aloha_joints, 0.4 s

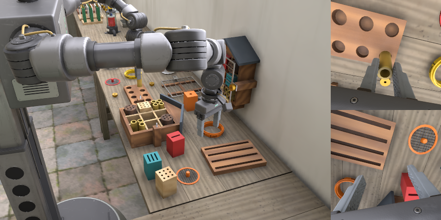R joints 97 20 -116 83 -67 9 34, 581 -197 948, 0 0 -100, -87 -49 0, 74. L joints 94 58 -124 112 -60 -9 -33, 421 412 882, 0 0 -100, -11 99 0, 24. Torso joints 802. Base. Camera 231 -1013 1585, 19 82 -54, 97 -23 0
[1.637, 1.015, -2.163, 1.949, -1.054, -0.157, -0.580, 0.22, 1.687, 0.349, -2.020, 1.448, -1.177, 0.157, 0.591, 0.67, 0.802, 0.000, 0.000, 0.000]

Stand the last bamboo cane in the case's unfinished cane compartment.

[1.712, 1.040, -2.140, 2.002, -1.131, -0.117, -0.545, 0.00, 1.687, 0.350, -2.020, 1.450, -1.177, 0.155, 0.592, 0.67, 0.802, 0.000, 0.000, 0.000]
